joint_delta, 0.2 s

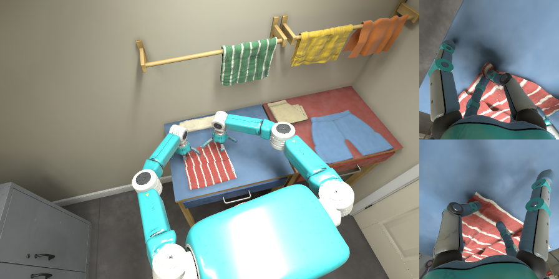R joints 80 20 -74 54 83 -81 -123, 565 -77 826, 0 2 -100, -99 14 0, 43, tips 0 -28 123, 91 0 113, 0 28 123, -96 0 108. L joints 77 23 -71 54 80 -83 -147, 576 122 814, -1 -1 -100, 98 -19 0, 0, tips 0 5 124, 75 0 122, 0 -8 125, -76 0 122. Torso joints 408. Base. Camera -52 158 1868, 54 -16 -83, -34 -94 -5

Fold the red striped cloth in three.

R500500500500500500495501t500500500i504500496m500500500r500500500 L498498499496499502498500t500480486i500500500m500528479r500500500
